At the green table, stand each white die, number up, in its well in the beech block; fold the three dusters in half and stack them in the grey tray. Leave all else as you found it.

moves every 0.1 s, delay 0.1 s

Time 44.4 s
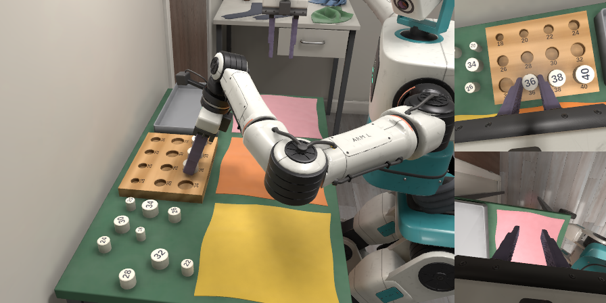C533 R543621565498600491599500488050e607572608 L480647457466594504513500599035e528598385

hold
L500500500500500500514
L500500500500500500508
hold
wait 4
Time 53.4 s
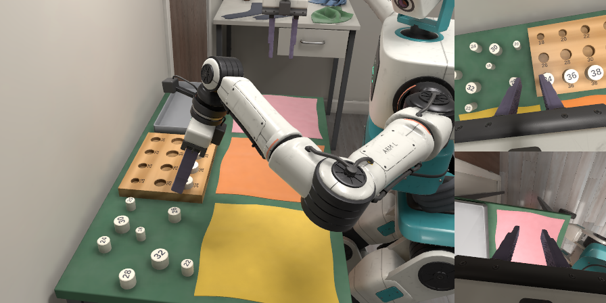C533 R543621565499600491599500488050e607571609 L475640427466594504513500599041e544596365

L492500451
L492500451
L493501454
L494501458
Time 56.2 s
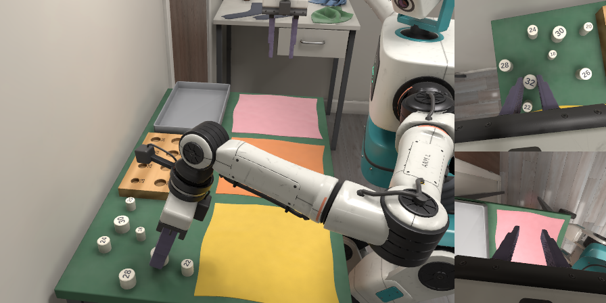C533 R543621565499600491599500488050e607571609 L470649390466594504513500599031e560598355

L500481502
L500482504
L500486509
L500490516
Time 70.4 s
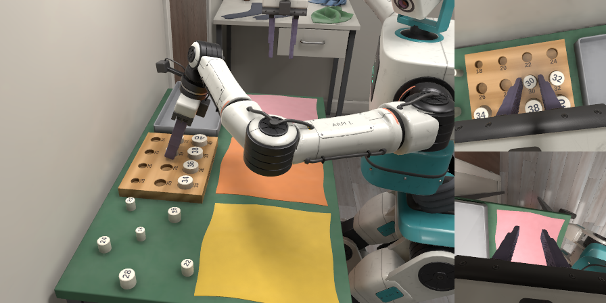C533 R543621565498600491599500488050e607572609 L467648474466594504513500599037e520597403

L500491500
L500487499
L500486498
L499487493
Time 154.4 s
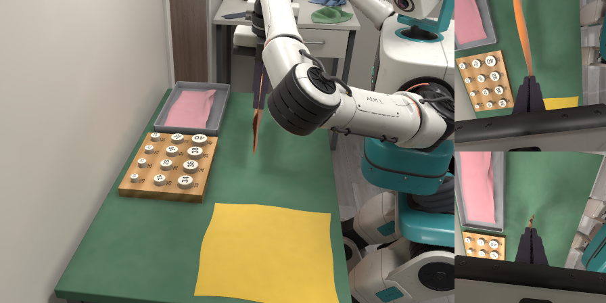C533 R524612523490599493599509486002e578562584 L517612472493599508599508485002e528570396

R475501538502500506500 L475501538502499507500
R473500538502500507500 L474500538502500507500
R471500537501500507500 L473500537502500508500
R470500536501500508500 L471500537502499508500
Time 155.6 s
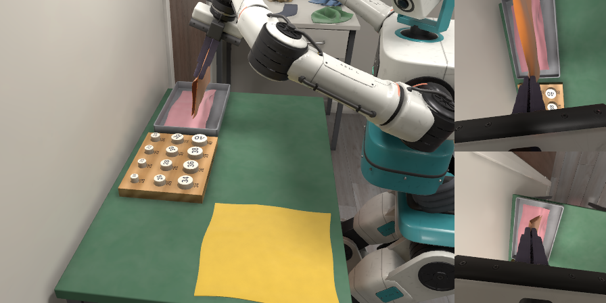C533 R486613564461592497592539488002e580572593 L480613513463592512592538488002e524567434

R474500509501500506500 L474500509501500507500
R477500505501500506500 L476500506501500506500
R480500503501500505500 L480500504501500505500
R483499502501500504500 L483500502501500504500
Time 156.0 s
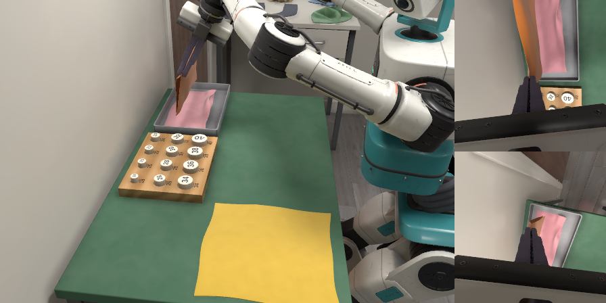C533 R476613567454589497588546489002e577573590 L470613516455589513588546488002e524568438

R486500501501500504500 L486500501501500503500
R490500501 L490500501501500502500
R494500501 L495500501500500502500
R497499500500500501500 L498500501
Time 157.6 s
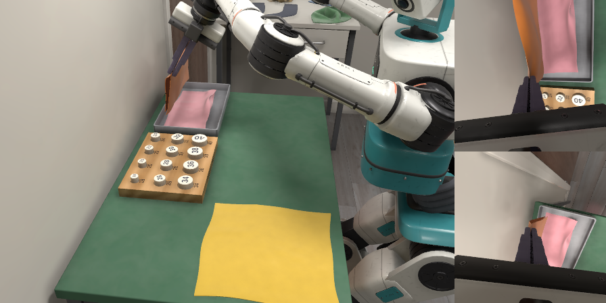C533 R471613568450587498586549490002e575574588 L465613517452587513586549489002e524569439

hold
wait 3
R498503500499500501500 L497502500
R497506500 L495504500501499501500
R496507500 L495505500
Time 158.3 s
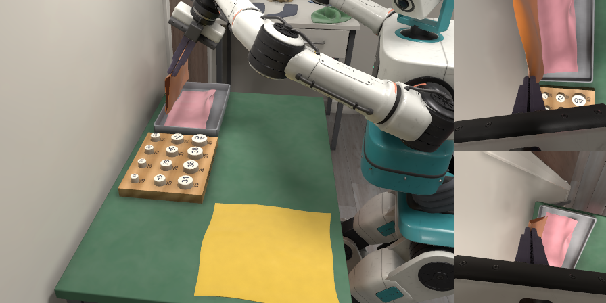C533 R471614568450586498586550489002e575575588 L464614517452587514586549489002e523570439

R495506500 L495506500
R495507500 L495507500500501500500
R496508501 L495508500
R496508501 L495508500
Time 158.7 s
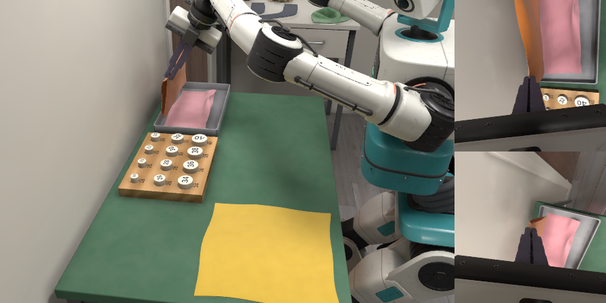C533 R469617568450586497586550489002e573576588 L462616517452586514586550489002e523572439

R496508500 L496509500
R497510500 L497509501
R498511500 L498510501
R500510500500501501500 L500510500
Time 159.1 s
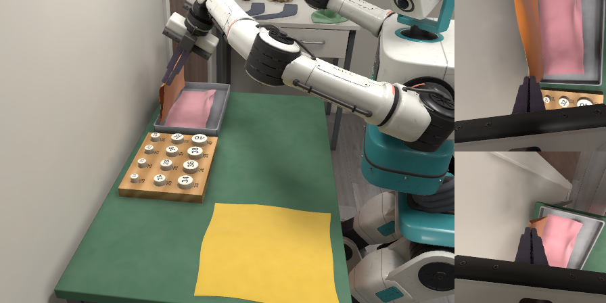C533 R467621568450586498586550489002e573578587 L461620517452586514586550489002e522574439

R502510500 L502510499500500501500
R505509500500500501500 L505509499500500502500
R507509499500500502500 L507509499
R508509499500500502500 L508508499500500502500
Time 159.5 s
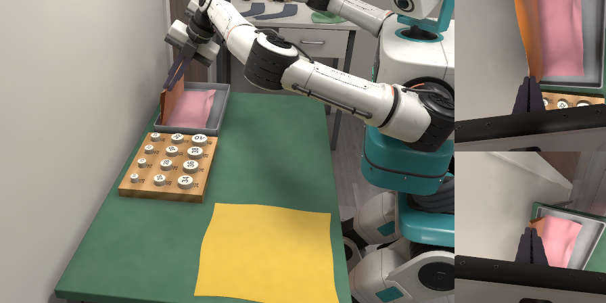C533 R468625568448585498585551489002e575580591 L462625517450585514585551489002e521575437

R509508499500500503500 L509508499500500503500
R509508499500500503500 L509508499501500503500
R510508498500500503500 L509507499501500503500
R510508498501500503500 L510508498500500503500
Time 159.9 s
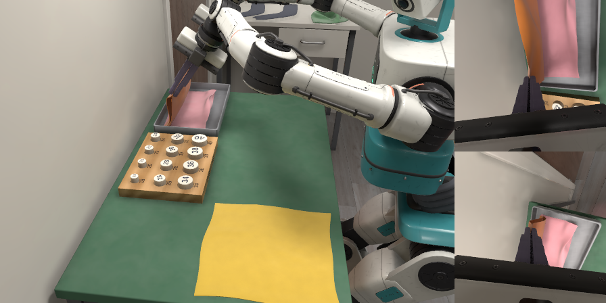C533 R472629567444583498583555489002e580582596 L466628516447583515583555490002e521575433

R509508499501499503500 L510509498500500503500
R509508499500499503500e511500509 L509508499500500503500
R509508499500500503500e510500508 L509508499500500502500
R509508499500500503500 L509509499501500503500
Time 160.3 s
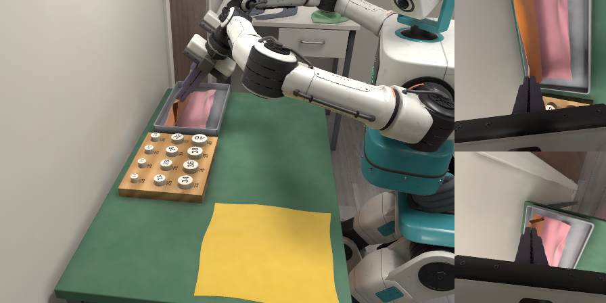C533 R477632567440580499580559489002e585583601 L470632516443581515580559490002e520576431

R509509499500500503500 L509509499501500503500
R508509499500500503500 L508509499500500503500
R508509499501500502500 L508508499500500503500
R508509498501500502500 L508509499500500503500
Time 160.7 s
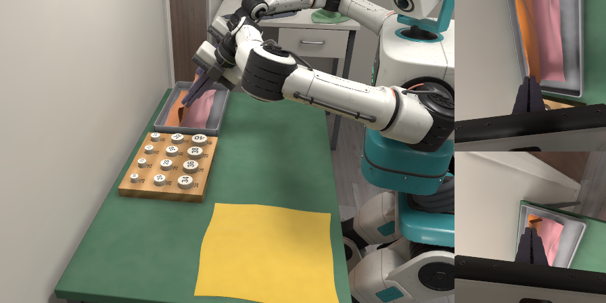C533 R480636566437578499577563490002e589585604 L474636515439578516577563490002e520577430

R508508498500500503500 L508509498500500502500
R508508499500500503500 L508508499500500502500
R508508500500500502500 L508508499500500502500
R507508499500500502500 L508508499500500502500
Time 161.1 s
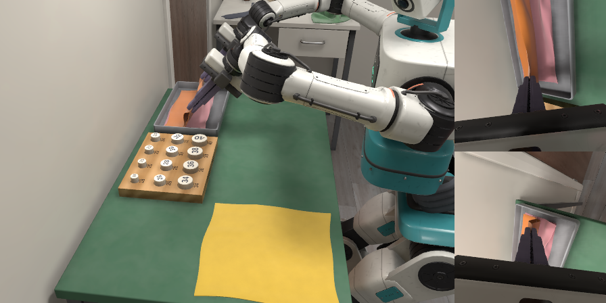C533 R484640566434575500575566490002e592587606 L477640515436575516575565490002e519578430

R507508499500500502500 L507508499500500502500
R507508499500500502500 L507508500500500502500
R506508499500500502500 L506507500501500502500
R506507499501500502500 L506507499501500502500
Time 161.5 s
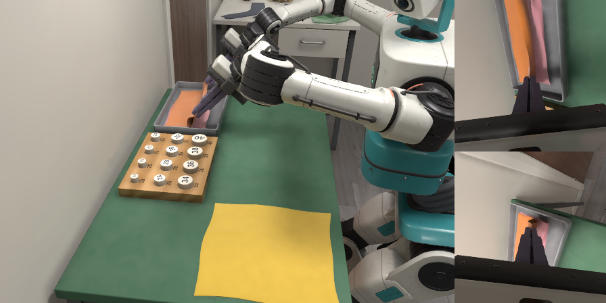C533 R487643565432573500573568490002e595589608 L481643515434573516573568490002e519579430

R506507499501500502500 L505507498500500502500
R506507499 L505507499
R505506500500500501500 L505506500500500501500
R504505499500500501500 L505506500500500502500e501498504
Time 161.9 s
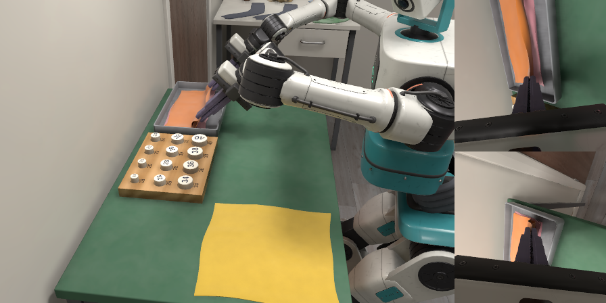C533 R490646565430571500571570490002e597591609 L483646514432572517571569491002e519581431

R504505499500500501500 L504505499e501498504
R503503500500500501500 L502502500
R501501500 L501501500
hold
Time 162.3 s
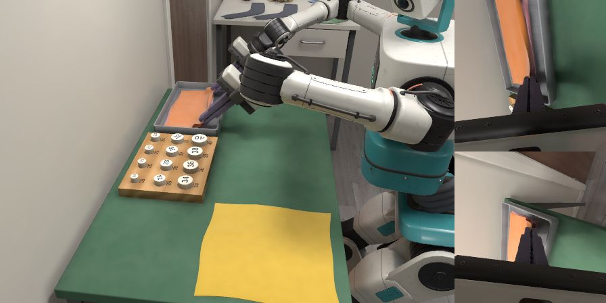C533 R491648565429570501570571490002e598592610 L484648514431571517570571491002e519580431

hold
R500500500500500500515 L500500500500500500515
R499500500500500500512 L500500500500500500512
hold
R500500500
hold
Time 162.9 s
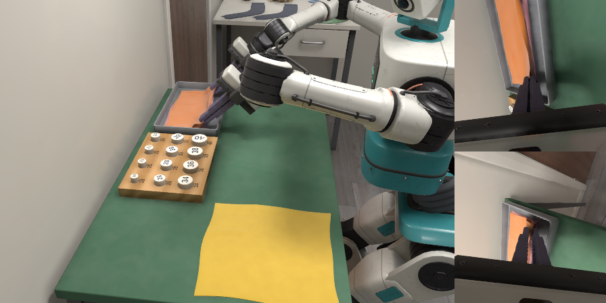C533 R491648565429571501570571490014e598592610 L484648514431571516570570491014e519580431

hold
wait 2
R501499500 L501499500
R503497500 L503497499
R505494499 L505495499
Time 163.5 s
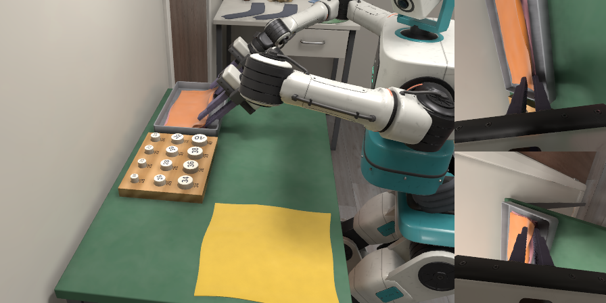C533 R491648565429570501570571490014e599592610 L485647514431571517570570491014e519580431

R506493499 L506493499
R508491499 L508491499
R509490499 L509490499
R510489499 L510489499
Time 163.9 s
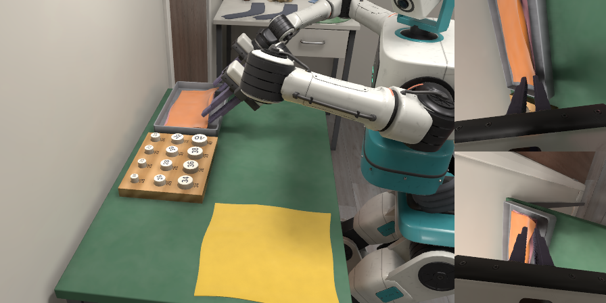C533 R495644564429570501570571490014e601591611 L489644514431571517570570491014e520578431

R511489499 L510489498
R511489499 L511489498
R509490499e507494502 L510490498
R508491498e505494501 L508491499
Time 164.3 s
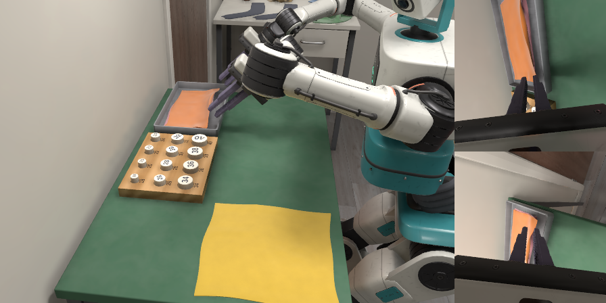C533 R500639564429570500570571491014e605589612 L493639513431571517570571491014e521575431

R507493499e505495501 L507493500
R506495500 L506495500
R504497500 L504496500
hold
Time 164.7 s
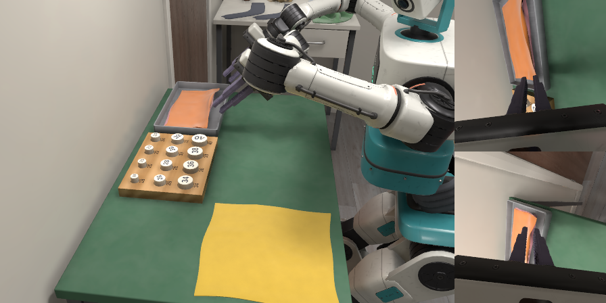C533 R502637564429570501570571490014e607587613 L496636513431571517570570491014e521573431

R500499499
hold
hold
B500500501
B500500507
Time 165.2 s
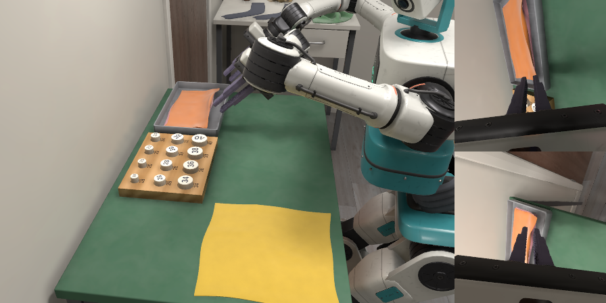C533 R502636563429570500570571491014e606587613 L496636513431571516570570491014e521573431

B500500518
B500500532
R499500499 L499500498 B500500544
B500500555
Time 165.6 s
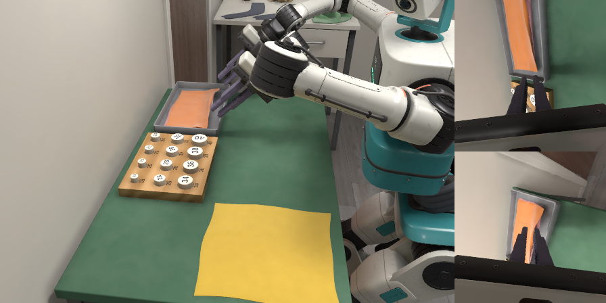C533 R495636552429570494571571497014e594587610 L493636501430571510571570497014e526573422

B500500563
R500500499 B500500569
B500500573
L500500499500499500500 B500500574
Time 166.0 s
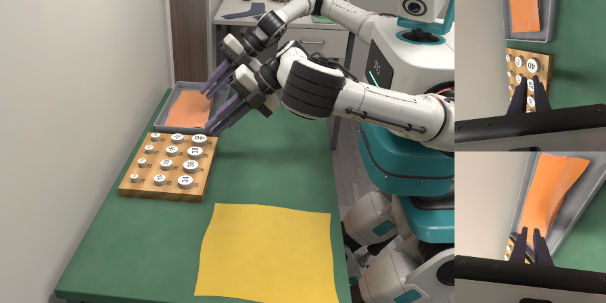C533 R482636523432571480570571512014e567587601 L491636473429571496570570512014e540573402

B500500572
B500500568
B500500562
B500500554
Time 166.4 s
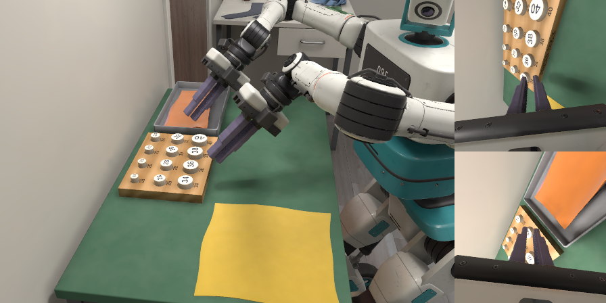C533 R476636492438571466566571526014e543587586 L495636445432571480566570527014e557573386

R500500501 L500500501 B500500544
B500500532
R500500501 B500500519
R500500501 L500500501
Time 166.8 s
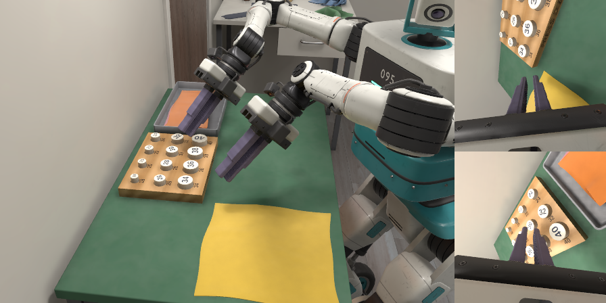C533 R475636477442571460563571533014e532587577 L499636432435571473563570534014e567573380

R500500502 L500499502
hold
L500500500
L500500499500501500500
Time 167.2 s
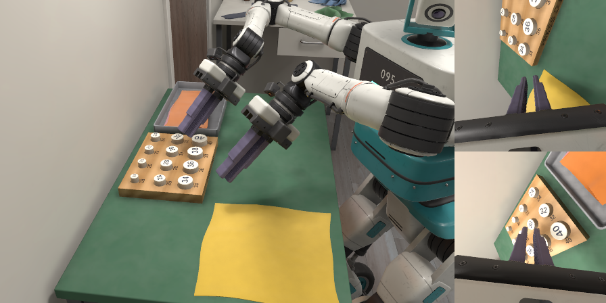C533 R475636477442570460563571533014e532587578 L499636432435571473563570534014e567573380

hold
L500500500
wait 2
R502500500501500500525 L502500500500500499525
R505500499501500499500 L505500499501500499500
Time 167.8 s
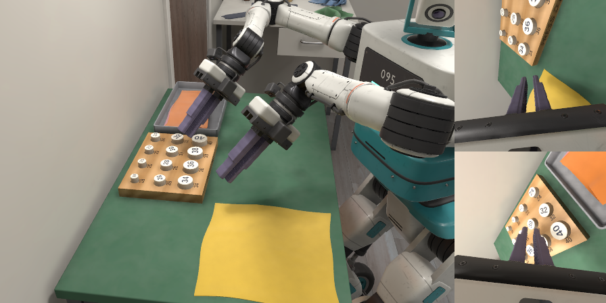C533 R476636477442571460563570533014e532587578 L500636432435571474563570533014e567573380

R510499497502501497500 L509500497502500498500
R514499495503501495500 L512500494502501496500
R518500492503502494500 L514500490503502494500
R521500489503504493500 L516501486504503492500
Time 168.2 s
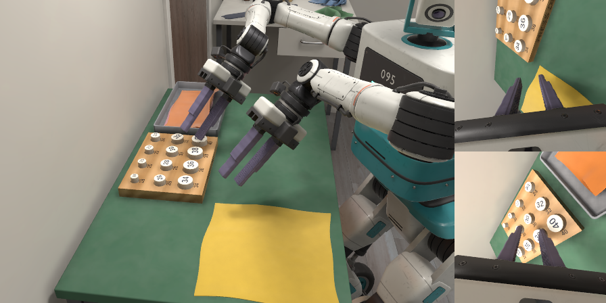C533 R482636475446576463568565534039e530585574 L505636429438575477568565534039e571573375

R525500485504505492500 L517500482504505491500
R527500483505505490500 L518500479504506490500
R529500481505506489500 L519500476504506490500
R530500478504507489500 L519500474504507489500
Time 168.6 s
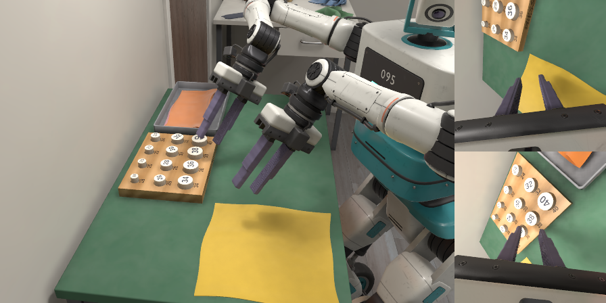C533 R493636468455585473579552532039e525579561 L513636420448585487579553532039e581574362

R531500476504508489500e490484460 L518500472504508488500
R531500475504508488500e493484459 L517501470504508488500
R531500474504508488500e494490459 L516501469504508487500
R530500473503509488500e496494459 L514500469503509487500
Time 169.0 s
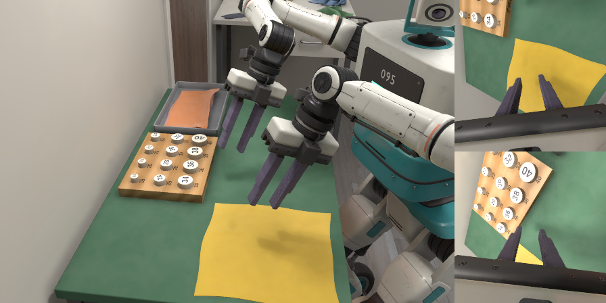C533 R507636457468593483590536524039e521574543 L520636407464593499590535524039e594578352

R528501473502509488500 L512500469502509488500
R526502473502509488500 L510503469502509488500
R523505473501509488500 L507505470501509488500
R519507473501509489500 L503507471500509489500
